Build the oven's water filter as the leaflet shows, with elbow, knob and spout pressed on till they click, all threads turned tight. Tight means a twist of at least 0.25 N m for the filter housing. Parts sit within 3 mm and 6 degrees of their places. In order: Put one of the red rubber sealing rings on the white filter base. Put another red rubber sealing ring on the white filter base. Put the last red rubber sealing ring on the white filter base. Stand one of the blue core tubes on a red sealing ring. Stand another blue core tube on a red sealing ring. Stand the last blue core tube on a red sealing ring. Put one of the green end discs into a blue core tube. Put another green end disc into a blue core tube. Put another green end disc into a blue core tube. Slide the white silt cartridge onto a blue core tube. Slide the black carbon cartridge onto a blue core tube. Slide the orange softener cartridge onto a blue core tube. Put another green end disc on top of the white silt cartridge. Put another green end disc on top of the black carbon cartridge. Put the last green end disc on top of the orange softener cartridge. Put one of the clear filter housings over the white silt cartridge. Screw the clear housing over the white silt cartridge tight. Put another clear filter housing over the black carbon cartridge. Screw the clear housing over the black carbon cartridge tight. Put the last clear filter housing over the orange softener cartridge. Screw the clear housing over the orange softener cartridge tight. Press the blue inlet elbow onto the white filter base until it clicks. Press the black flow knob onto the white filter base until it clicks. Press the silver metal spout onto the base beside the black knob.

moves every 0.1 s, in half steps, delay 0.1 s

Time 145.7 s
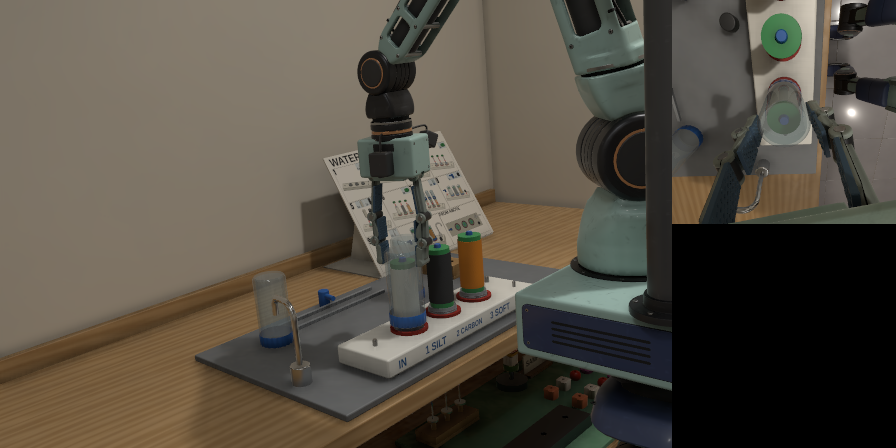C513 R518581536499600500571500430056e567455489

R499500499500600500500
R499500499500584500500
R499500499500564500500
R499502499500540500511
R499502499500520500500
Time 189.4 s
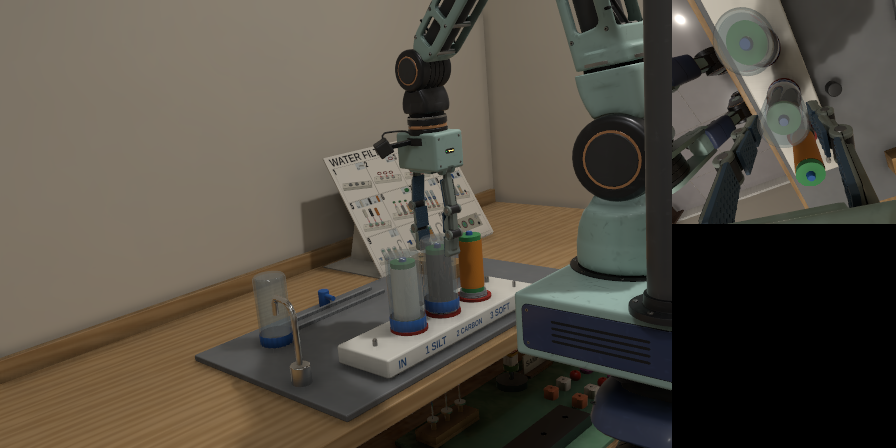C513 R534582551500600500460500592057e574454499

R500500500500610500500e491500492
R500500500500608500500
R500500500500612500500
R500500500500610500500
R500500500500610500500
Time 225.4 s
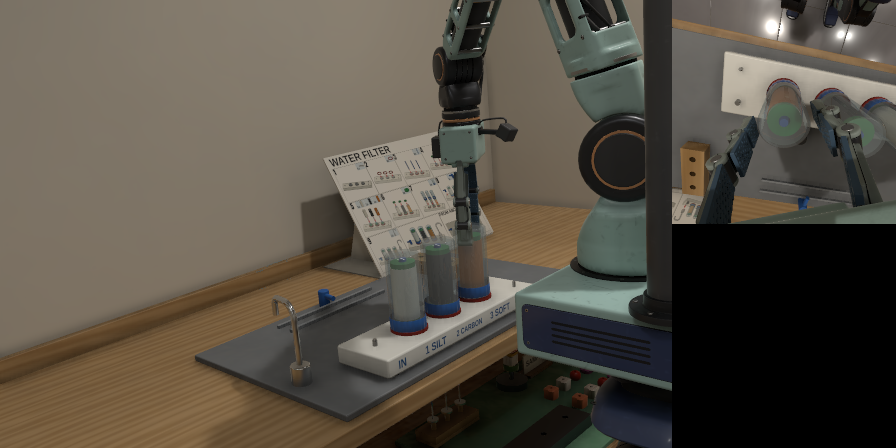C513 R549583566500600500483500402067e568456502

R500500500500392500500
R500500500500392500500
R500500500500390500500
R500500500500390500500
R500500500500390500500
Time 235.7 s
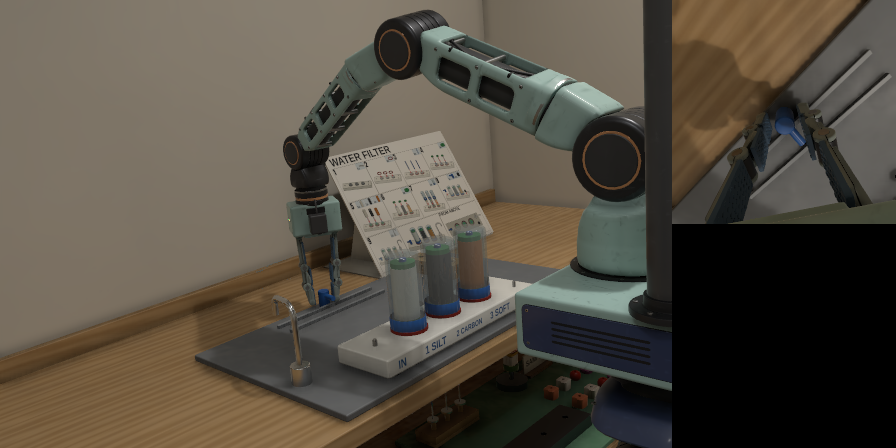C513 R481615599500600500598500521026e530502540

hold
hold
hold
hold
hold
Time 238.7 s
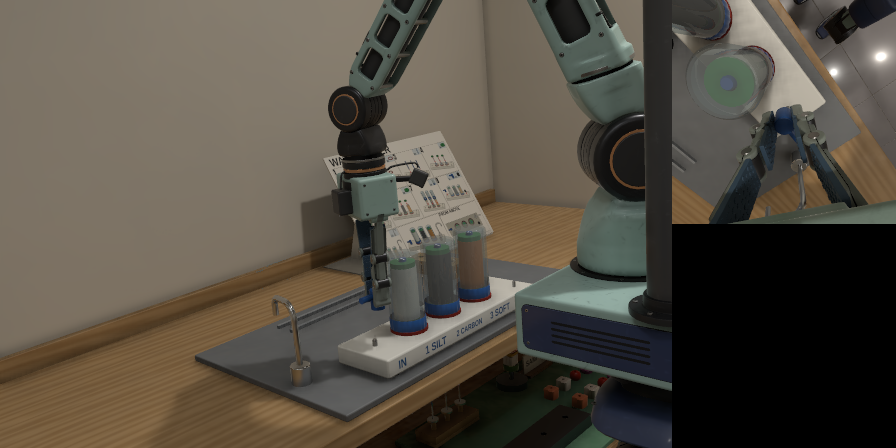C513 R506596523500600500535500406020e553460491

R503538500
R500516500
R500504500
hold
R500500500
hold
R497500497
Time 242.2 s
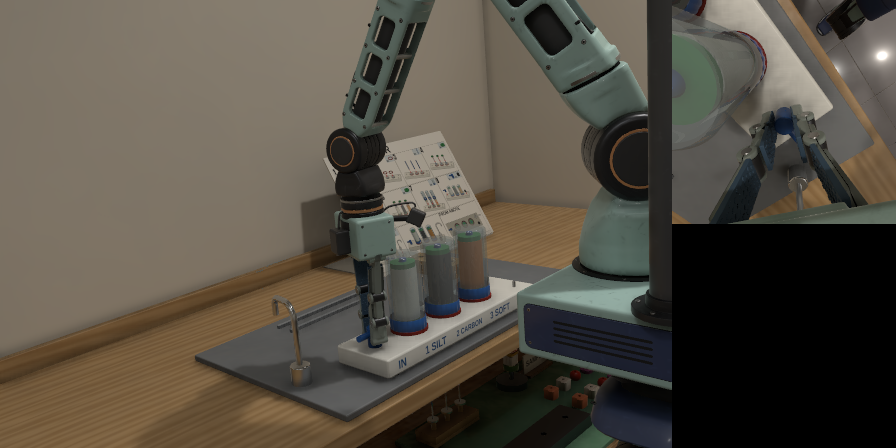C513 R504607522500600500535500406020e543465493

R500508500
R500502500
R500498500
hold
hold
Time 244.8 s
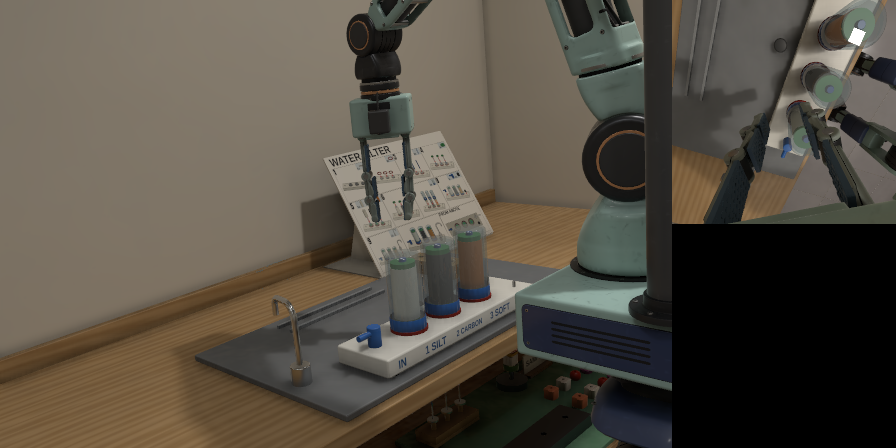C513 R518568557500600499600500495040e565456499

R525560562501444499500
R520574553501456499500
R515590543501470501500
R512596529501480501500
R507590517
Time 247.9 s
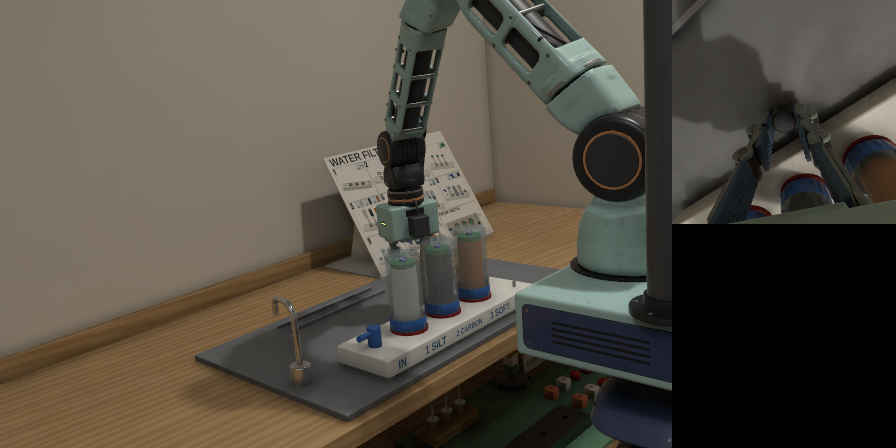C513 R524615573500600500592500539026e546474524

R504420498
R508400500
R514386502
R521384503
R531392504
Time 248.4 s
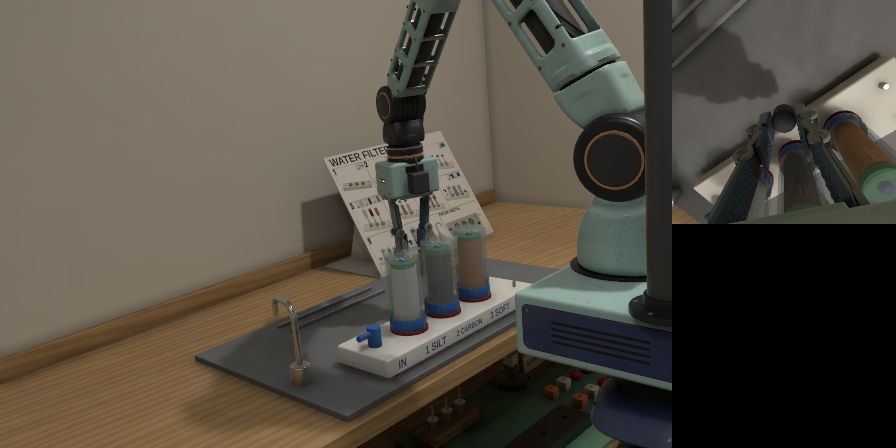C513 R526590573500600500592500539026e558462512

R543402506
R556418507
R566436507
R576460508
R583482509
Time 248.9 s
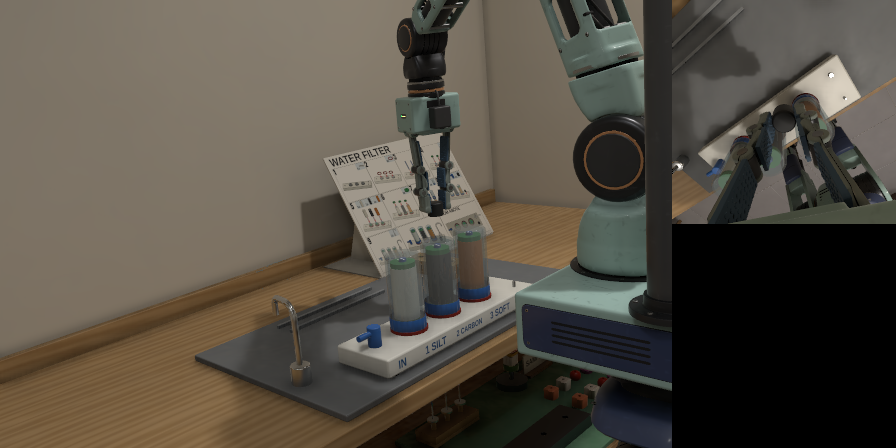C513 R540567575499600500592500540026e572456503

R584506511
R580526509
R570552509
R557572508
R543592506
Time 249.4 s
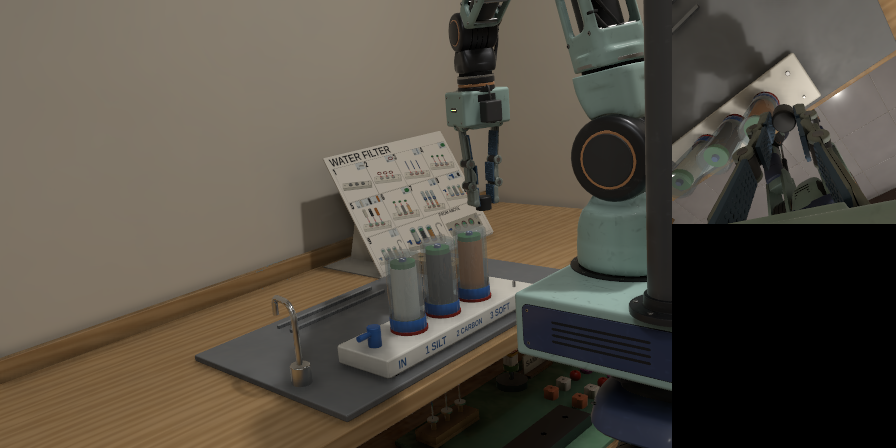C513 R561574577500600499592501539026e574456507

R531604504e464524556
R518598500
R510580501
R503554500
R500536500
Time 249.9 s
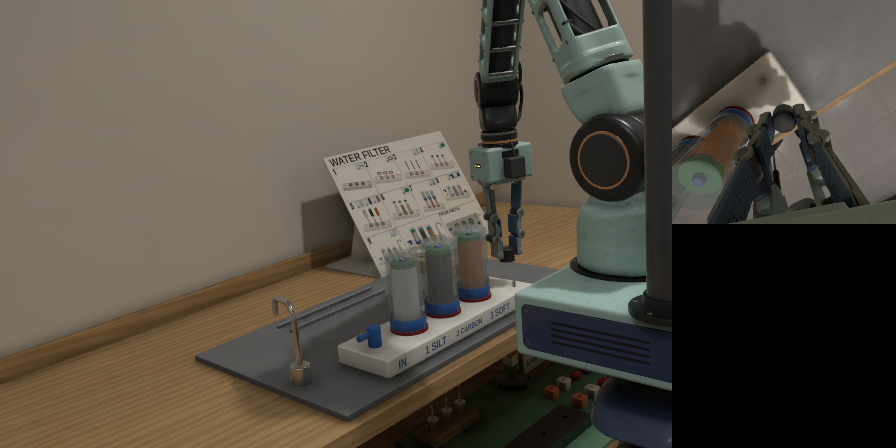C513 R568598578500600499592500539026e567463521

hold
R500504500
hold
hold
hold
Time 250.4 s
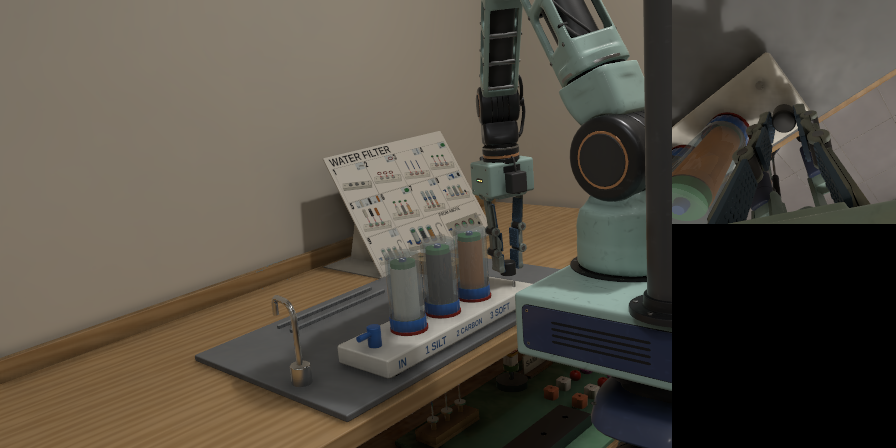C513 R568602578500600500592500539026e567464522

R501500496
R504500493
R506500490
R506502490
R504504490
R502504491
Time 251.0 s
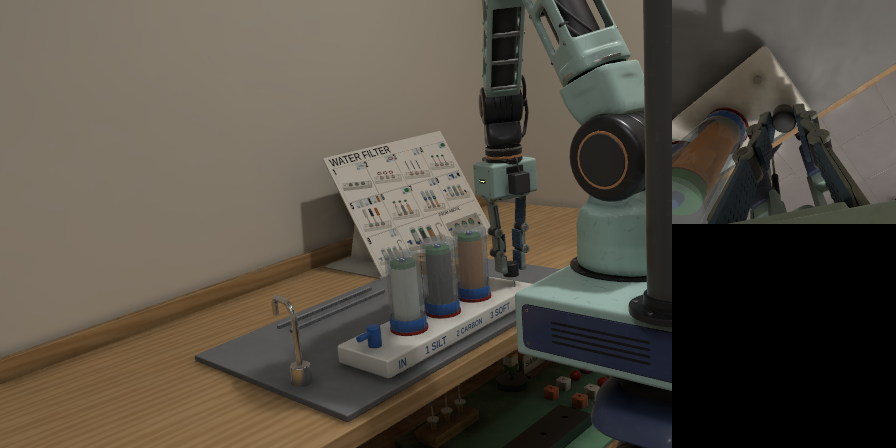C513 R569602576500600500592500539026e567463521

R502506494
R503508497
R501510499
R499512499
R499512499
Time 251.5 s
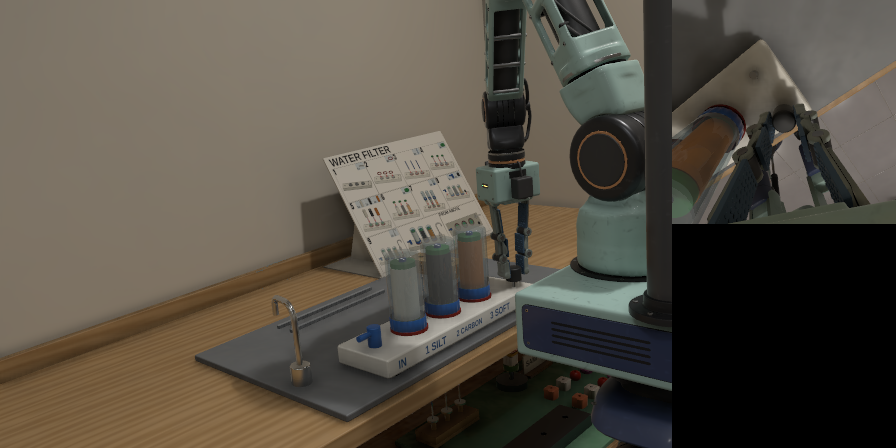C513 R569604575500600500592500539026e567464523

R500512500
R500512500
R500510500
R500510500
R500500500
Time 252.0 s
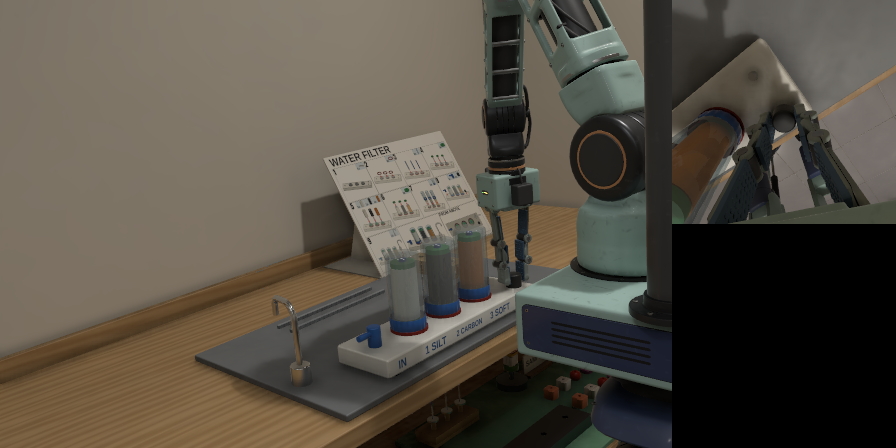C513 R569606575500600500592500539026e567465524

hold
hold
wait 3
R500506500
R500514500
R500520500
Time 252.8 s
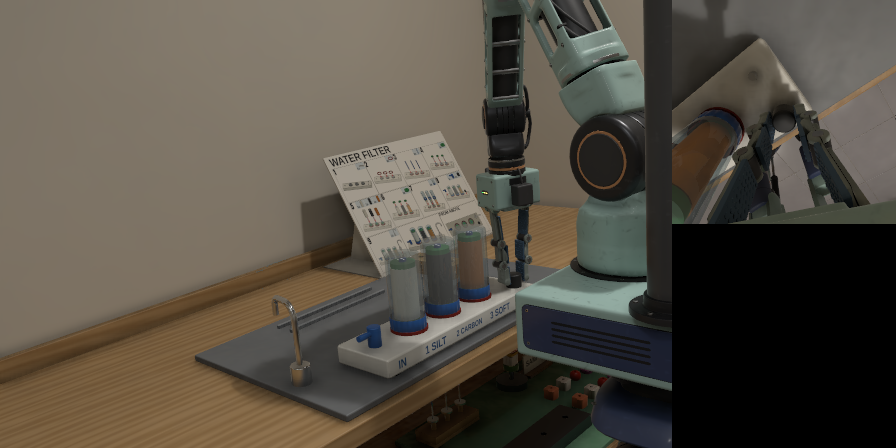C513 R569606575500600500592500539026e567465524

R500524500
R500528500
R500528500
hold
hold
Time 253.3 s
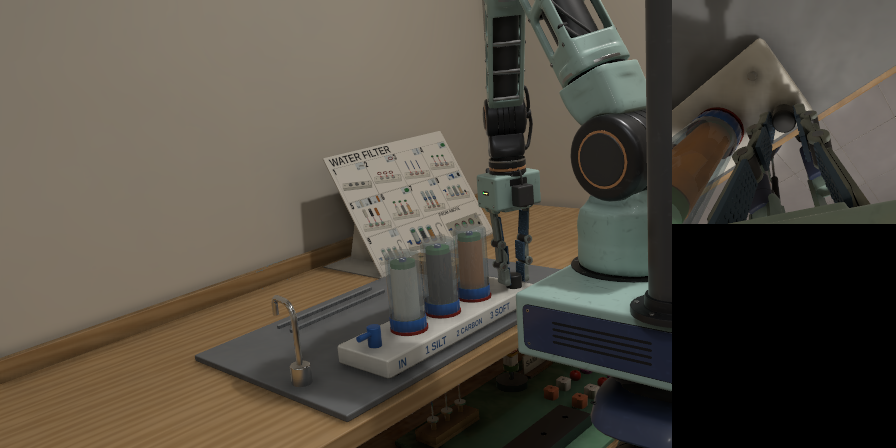C513 R569607575500600500592500539026e567465525

R500518500
R500508500
R500502500
R500498500
hold
hold
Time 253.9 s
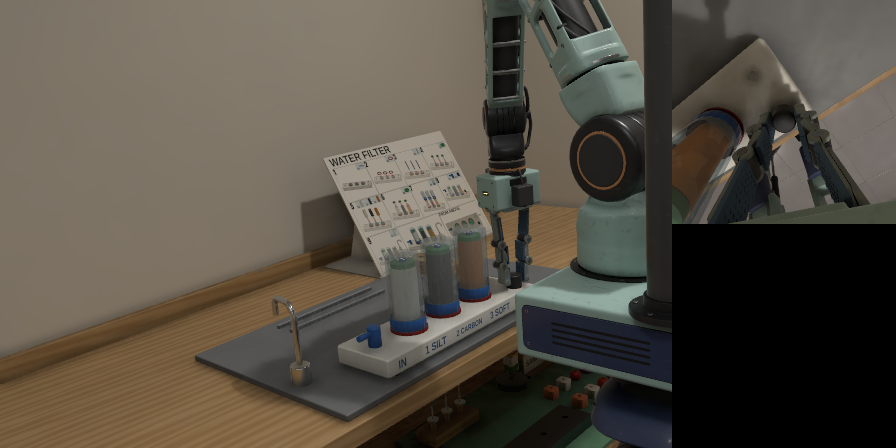C513 R569607575500600500592500539026e567465524

R500498500500500500514
hold
hold
hold
R500488500
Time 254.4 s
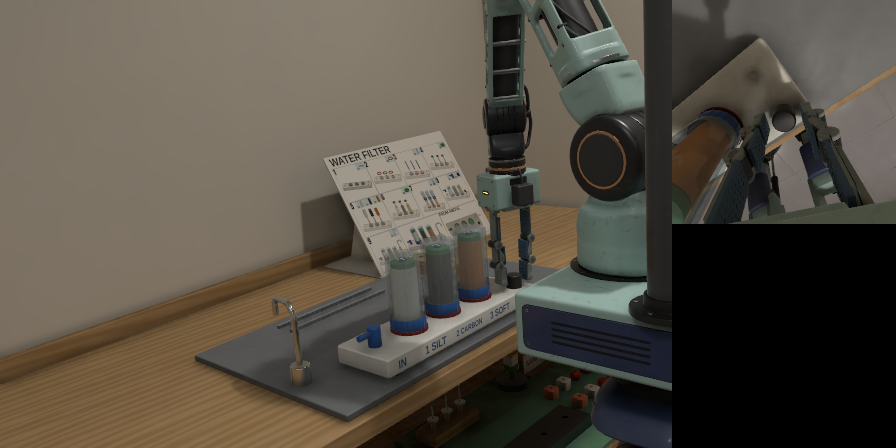C513 R569606575500600500592500539041e567465524

R500466500
R500434500
R500404500
R499392499
R497396497
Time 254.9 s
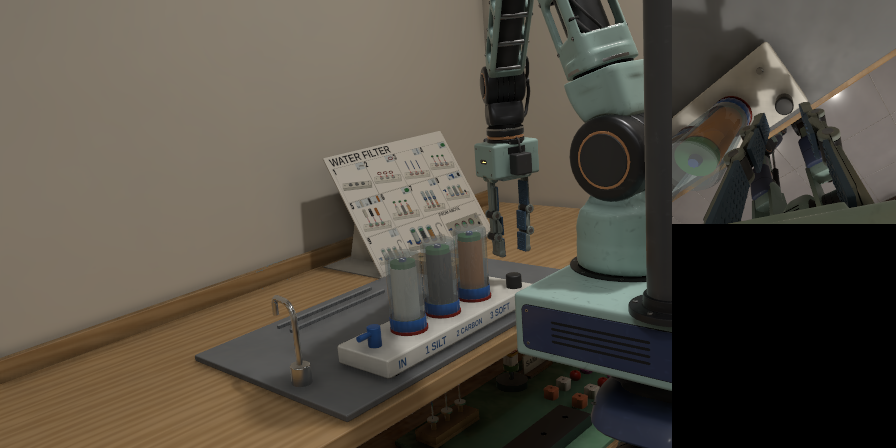C513 R569587575500600501592500539041e573457510

R485410490
R466430478
R440450462
R415466448
R403482438
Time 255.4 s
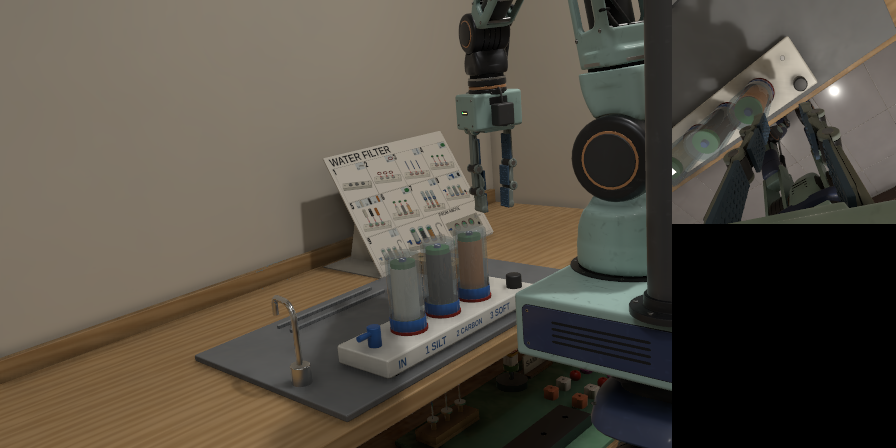C513 R557569567500600500592500539041e581453496

R398492434
R396498434499498501504
R397500435
R394500433
R397500432
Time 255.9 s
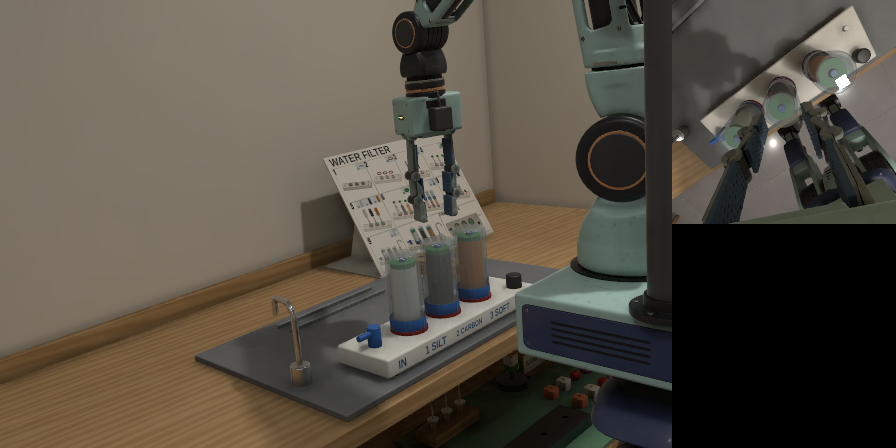C513 R529568549501600500592499540045e579453492

R395500431
R397498435
R396498434
R396500434
R400502435
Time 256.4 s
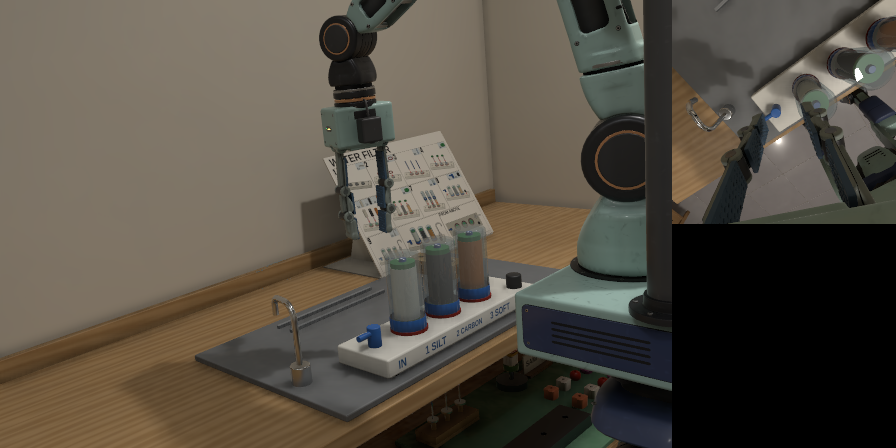C513 R500568530501600500592499540045e567455493

R407508442
R418522448
R429540456
R441562464500498503500
R457584473
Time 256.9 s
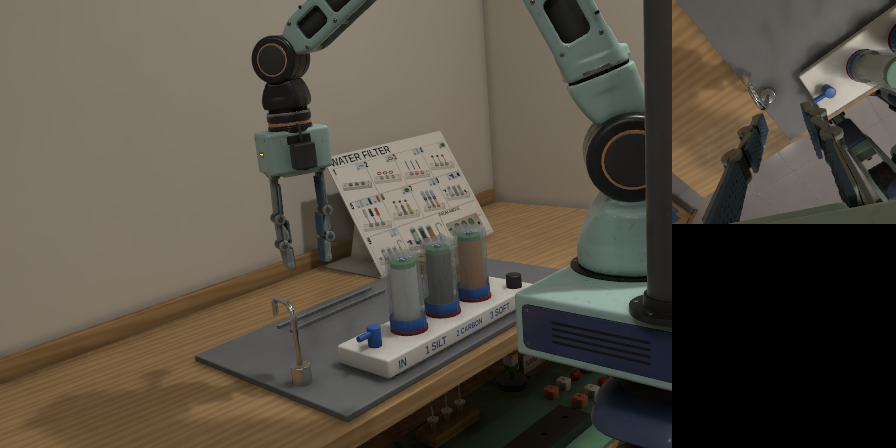C513 R479576516501600500591499540045e550461494

R471594482e438532501
R482592490
R493574496
R499548499
R500526500
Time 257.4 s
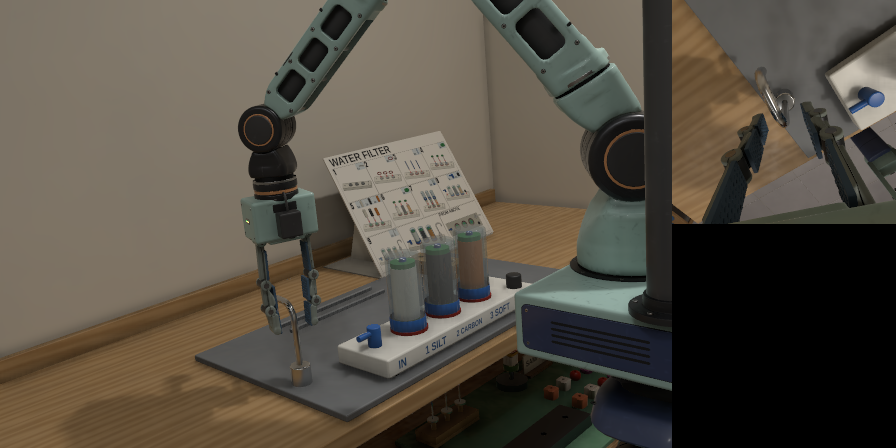C513 R474597513500600500591500541045e537469495

R501512501
R501502501
hold
hold
R499522501
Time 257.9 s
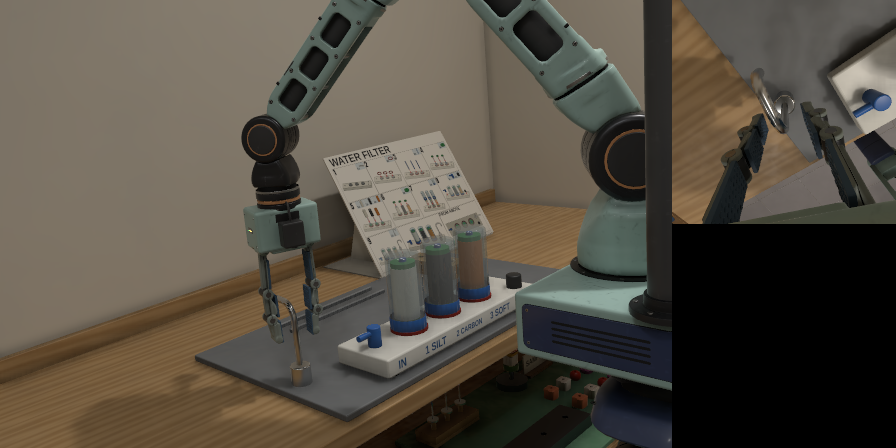C513 R474599513500600500591500541045e537469495

R499544501499498499500
R499560501
R499562501
R500552500
R500534500
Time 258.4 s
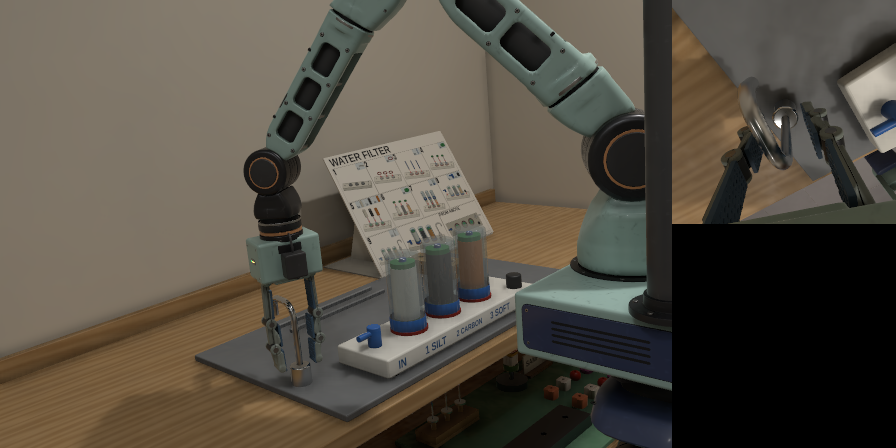C513 R474613514501600499591500541045e529476498

R501516499
hold
R500500500
R500500500500500500474
hold
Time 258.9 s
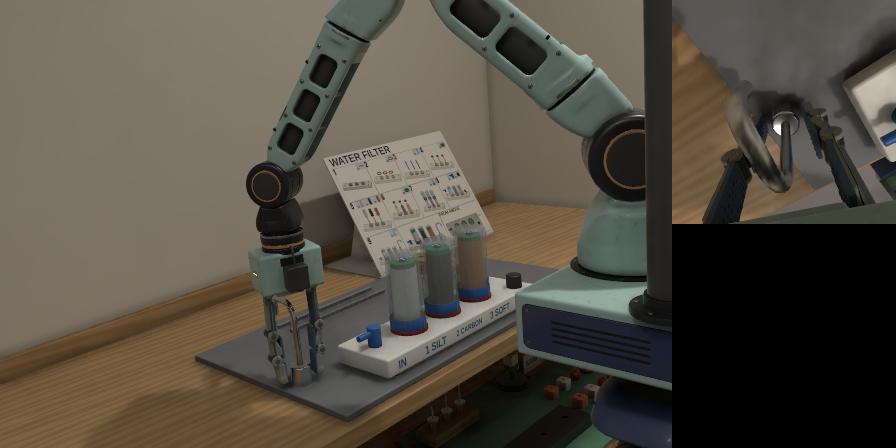C513 R474615514500600500591500541043e527477498

hold
hold
hold
hold
hold
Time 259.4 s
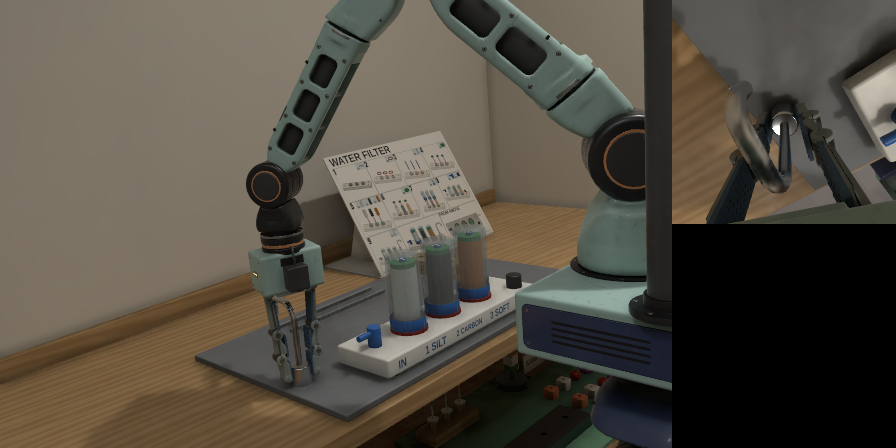C513 R474615514500600500591500541031e527477498

hold
R500476500
R501450501
R507420507501502501500
R513404512500504500500
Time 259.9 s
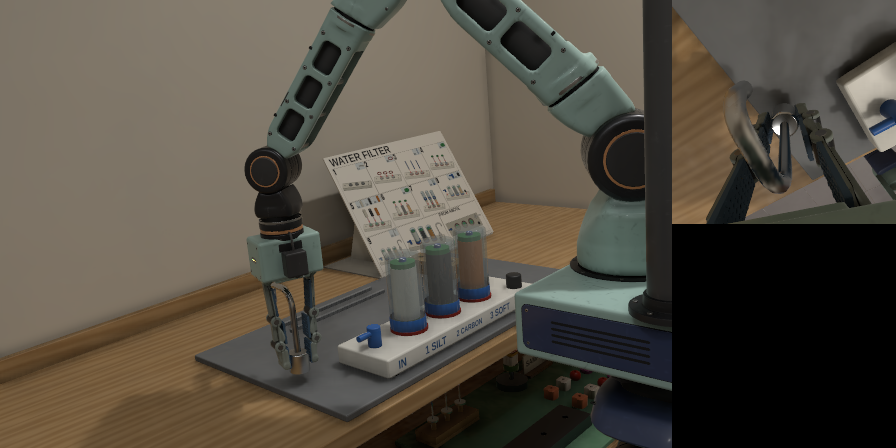C513 R475605514500600500591500541031e533472496

R522398517500506500500
R530408527501508499500
R540416536500512497500
R549424541499516499500
R557434548500520500500
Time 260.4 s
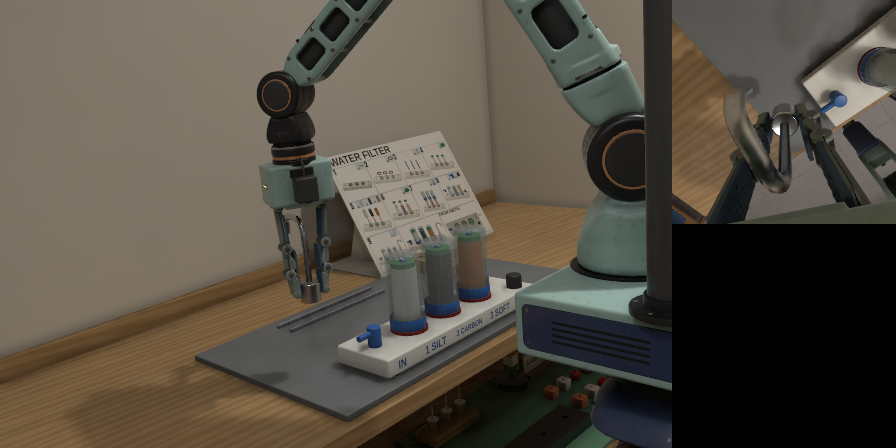C513 R484581522500600500595500532031e551461495

R567442554501526499500
R571454558500530497500
R576464565499536499500
R581472569500540500500
R583480569501542499500
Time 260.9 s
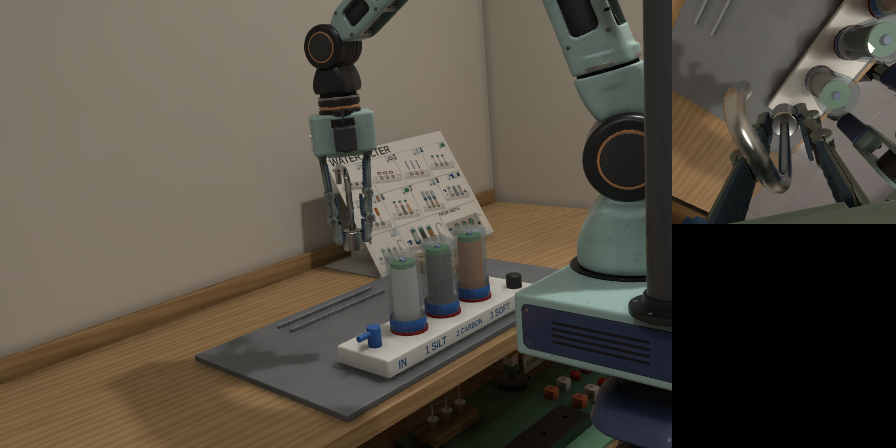C513 R504569539499600499600501501031e567455495

R580488566501544499500
R582494567501546499500
R583498569501544499500
R585500570501544499500
R583500569501544499500
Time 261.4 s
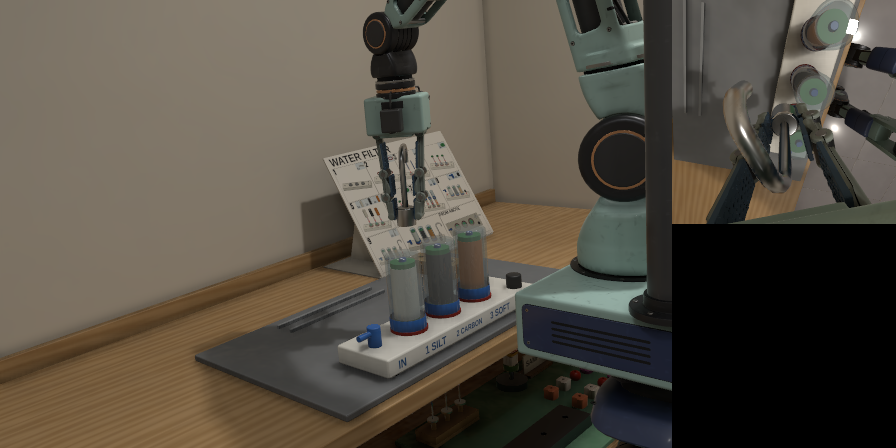C513 R527567557500600500592500460031e573454496

R582498567500542500500
R581498569500542500500
R582502570501540499500
R579512565501534499500
R570522557501526499500
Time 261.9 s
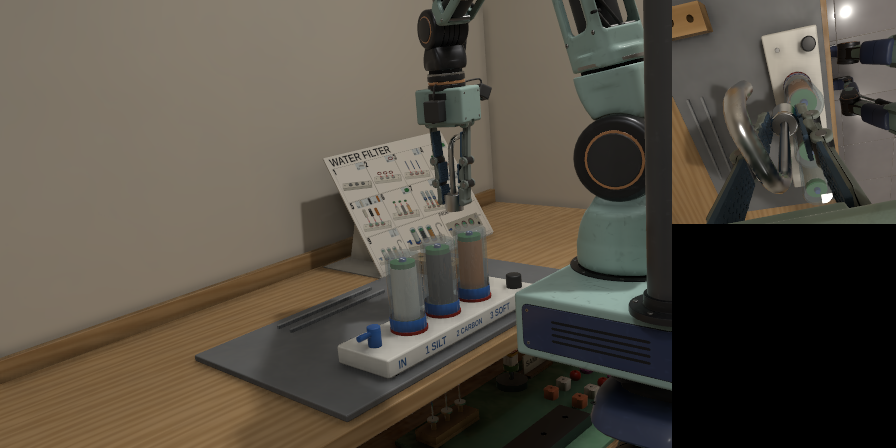C513 R549568576499600499570500429030e573456503

R561540549501520499500
R551560542501516499500
R539582535501512499500
R528596525501508499500
R519598514
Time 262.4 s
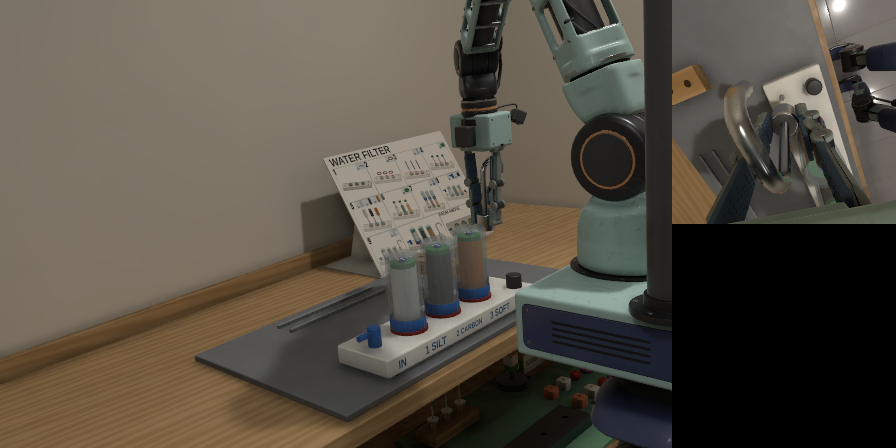C513 R562587586500600499560499420030e565462518

R509584508503502500500
R501560501
R499536499
R499516499
hold
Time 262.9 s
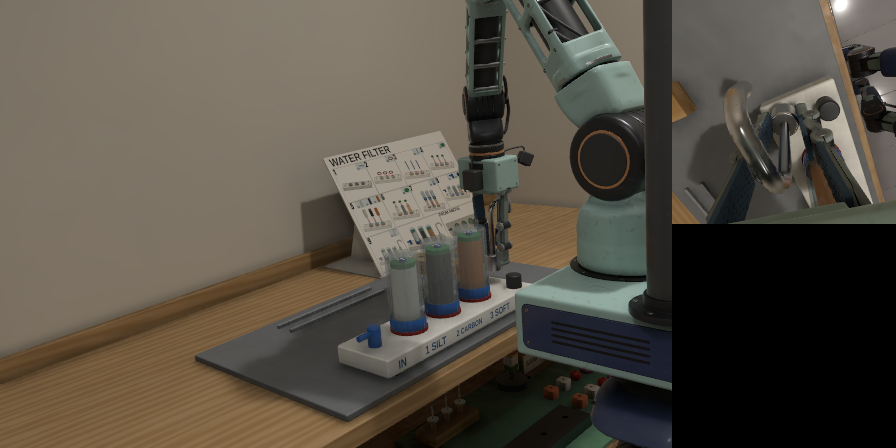C513 R563601588500600500559500419030e562468527

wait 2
R499500499
R494500498499502501500
R491500495
R491498495500502500500
R490500496
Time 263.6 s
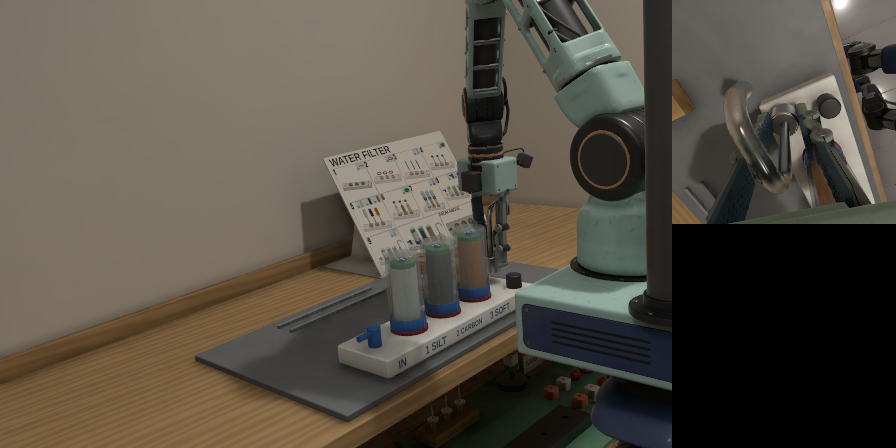C513 R562602587500600500558500418030e561468526

R490500496500502500500
R490502496
R491502495500502500500
R494504498
R499508499
